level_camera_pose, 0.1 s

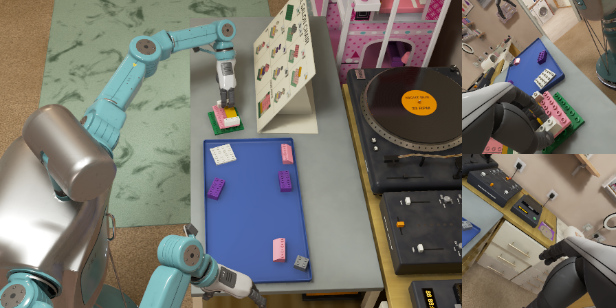R 27 1251 599, 0 100 0, 98 0 -18, 96, tips 15 -12 123, 21 106 124, 4 106 125. L 6 1446 1379, 0 100 -5, -25 5 97, 13, tips 16 -32 124, 24 -60 126, 4 -60 125. Base. Camera 1500, 1 78 63, 100 -2 0
R507813400500600500598500482096t500500500i500500500m500500500 L502861595500600495475505597013t500500500i500500500m500500500 B500500500

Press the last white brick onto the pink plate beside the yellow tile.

L501862595500600495475505597016t500501500i500498500m500498500
